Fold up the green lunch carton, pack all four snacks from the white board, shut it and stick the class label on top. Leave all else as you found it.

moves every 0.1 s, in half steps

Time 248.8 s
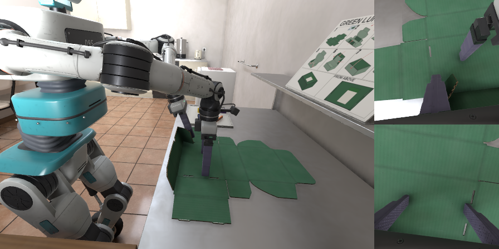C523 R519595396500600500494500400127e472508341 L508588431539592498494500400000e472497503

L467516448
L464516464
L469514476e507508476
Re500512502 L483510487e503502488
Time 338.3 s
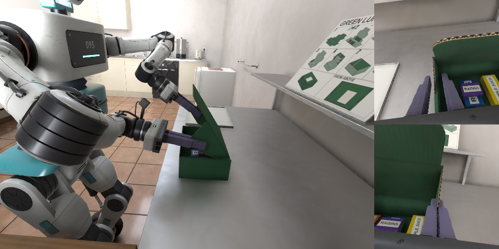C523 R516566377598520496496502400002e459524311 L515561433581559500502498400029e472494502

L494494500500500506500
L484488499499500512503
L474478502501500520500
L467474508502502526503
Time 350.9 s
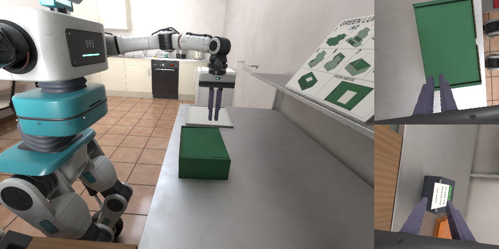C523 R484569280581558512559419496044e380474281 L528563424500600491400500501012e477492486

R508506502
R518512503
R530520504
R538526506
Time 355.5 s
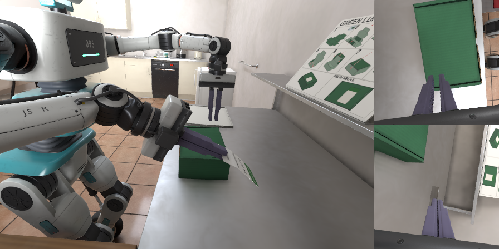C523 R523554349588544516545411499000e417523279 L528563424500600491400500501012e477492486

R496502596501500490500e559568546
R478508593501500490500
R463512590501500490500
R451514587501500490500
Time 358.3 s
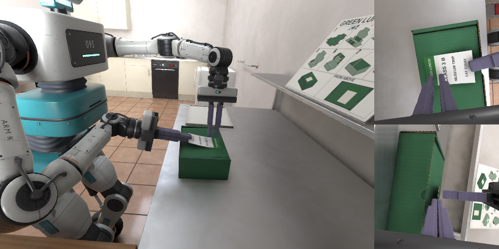C523 R506572400596522517523403500000e429563315 L525572404500600491400500501012e479498468

L499528476e500510474
L501520490
R500500500500500498510 L500512496
L500512498500500500500
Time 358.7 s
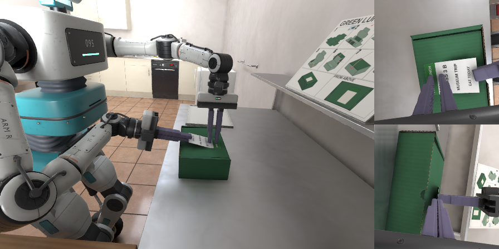C523 R506572400596522517522402500000e429562315 L526576401500600492400500501013e479500465

hold
hold
hold
hold
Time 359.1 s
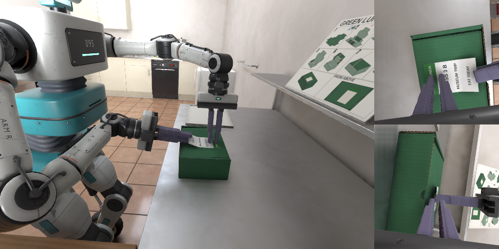C523 R505572401596521517522402500010e429563315 L526576401500600492400500501012e479500464

hold
hold
hold
hold
R502502498
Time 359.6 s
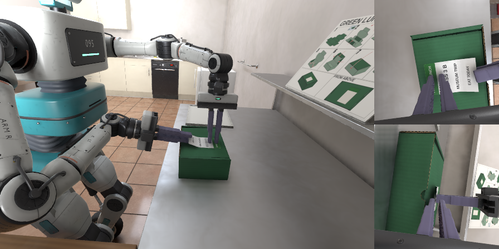C523 R505572400596521517522402500010e429563315 L526576401500600492400500501012e479500464

hold
hold
R502500498
hold
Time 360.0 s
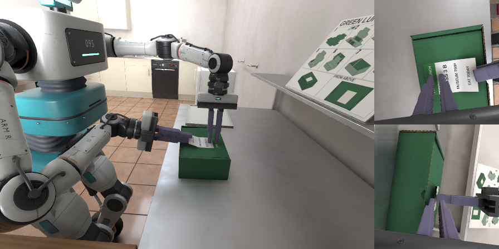C523 R506572400596521517522402500010e428562315 L526576401500600492400500501012e479500464

hold
R496500498500494500500
R488500493500486500500
R479498483500476502500
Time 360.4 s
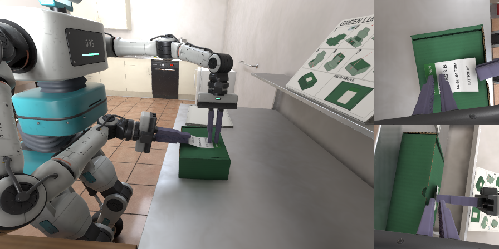C523 R504572399595521522522402501010e427560311 L526576401500600492400500501012e479500464

R476496471500470504500 L500510498
R481492453500470504500 L498500498
R488490437500472508500 L494492498
R496486424497476512500 L478488499
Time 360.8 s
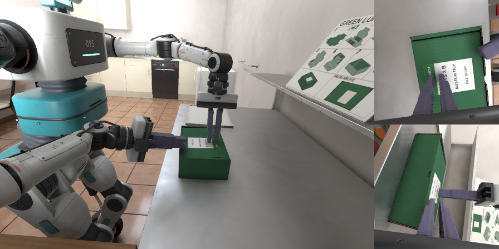C523 R500570387586527543526404507010e420543290 L524575400500600492400500501012e479499465

R503484420495482512500 L462490500
R506486432497486510500 L460500500
R505492452498490508500 L468512502
R503496476 L482518501
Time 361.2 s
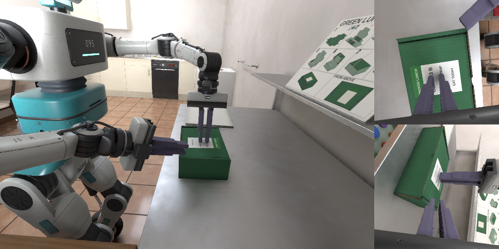C523 R501568375580533550531406512010e411524278 L517575400501600492400501501012e479498470

R500498494 L494516500
L498502500
L494492500e498488504
L480488501
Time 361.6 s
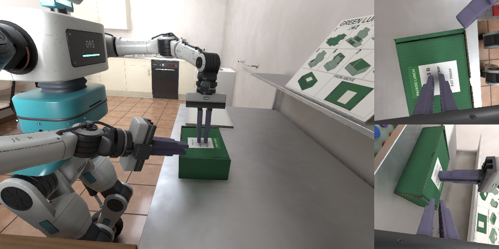C523 R501567374580534550532406512010e411523278 L516575401500600492400500501012e479498471

L464490500
L462500500
L468510500
L482518501
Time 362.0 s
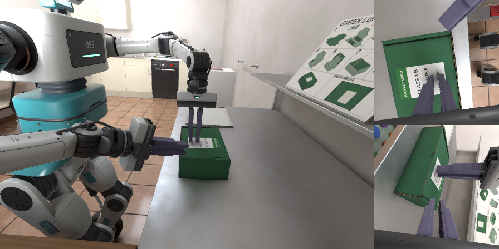C523 R501567374580533550532406512010e411523278 L508576401500600492400500501012e479496474

L494518500
L500512500
hold
hold
R502498492498500504518 L498502500
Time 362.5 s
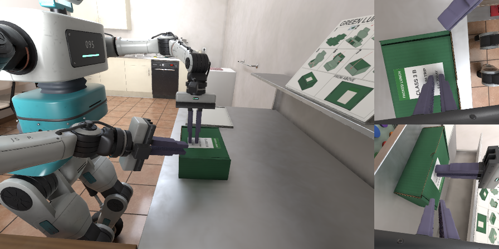C523 R500567374580533550532406513010e411523278 L508576401501600492400501501012e479497475

R503492482498500508537 L498492502500500502511
R504484472495500516500 L500472508
R502478464491500521540 L499456518500500500525e497472518
R504476460491500521540 L498460536e494470536
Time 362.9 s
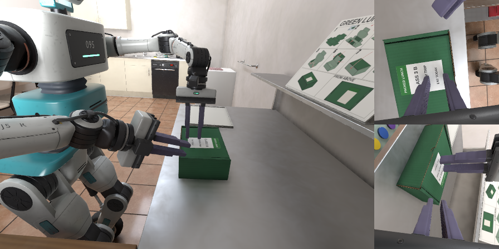C523 R501564368576544548542411517029e409515276 L507571403500600492400500501038e479494477

R504476458491500521537 L499468548
R504478458491500523520 L498472560500500500514
R502478460491500523500 L495472578
R500478466493500522500 L495474590500500502514
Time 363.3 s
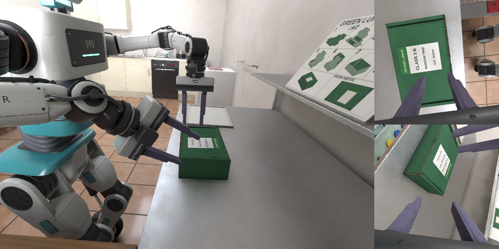C523 R502559359567559544556420522070e406507275 L507564416501600492400501501051e476490490

R499484476495500516500 L495472592e471484578
R501492486497498510500 L495474590500500500504e468484574
L495476584e468490564
L496480570
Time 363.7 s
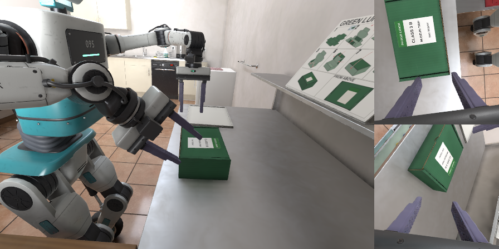C523 R502556355561566544562426525070e406506274 L506558436501600491400501501070e469487508

L497486548502500502500
L498492528
hold
hold
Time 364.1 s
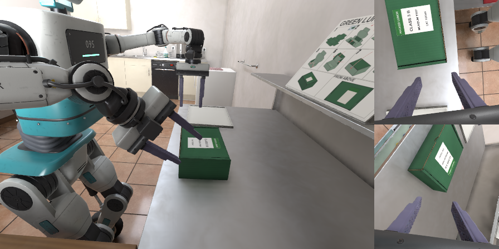C523 R502556355562566544562425525070e406506274 L505556443500600491400500501070e466487513

hold
hold
hold
R498500502
hold
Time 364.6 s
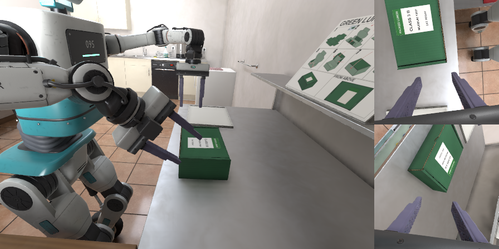C523 R502556355562566544562425525070e406506275 L505556443500600492400500501070e466487512

hold
hold
hold
hold
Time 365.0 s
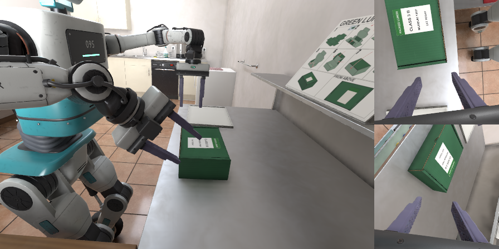C523 R502556355562566544562425525070e406506275 L505556443500600492400500501070e466487512

hold
hold
hold
hold
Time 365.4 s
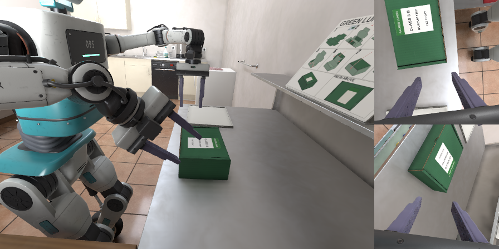C523 R502556355562566544562425525070e406506274 L505556443500600492400500501070e466487512

done
